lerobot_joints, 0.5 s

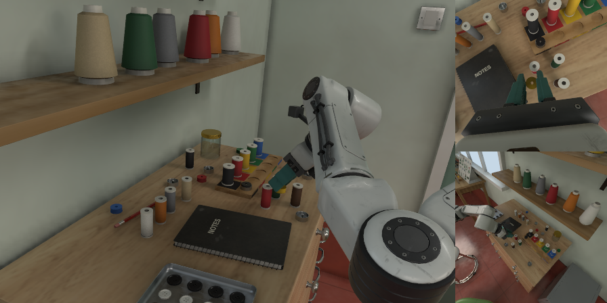R joints -19 72 78 131 -56 -89 130, 629 -321 933, 34 -47 -82, -81 -58 0, 25. Torso joints 337. Base. Camera 975 344 1281, -29 -88 -36, -96 29 7
{"j1.pos": -18.8, "j2.pos": 71.9, "j3.pos": 77.6, "j4.pos": 131.2, "j5.pos": -55.6, "j6.pos": -88.9, "j7.pos": 130.2, "grip.pos": 26, "t1.pos": 337.1, "forward.pos": 0.0, "left.pos": 0.0, "turn_left.pos": 0.0}

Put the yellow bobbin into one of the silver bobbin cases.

{"j1.pos": -25.8, "j2.pos": 68.2, "j3.pos": 85.6, "j4.pos": 142.4, "j5.pos": -51.5, "j6.pos": -87.9, "j7.pos": 129.6, "grip.pos": 22, "t1.pos": 337.2, "forward.pos": 0.2, "left.pos": -0.2, "turn_left.pos": 0.0}
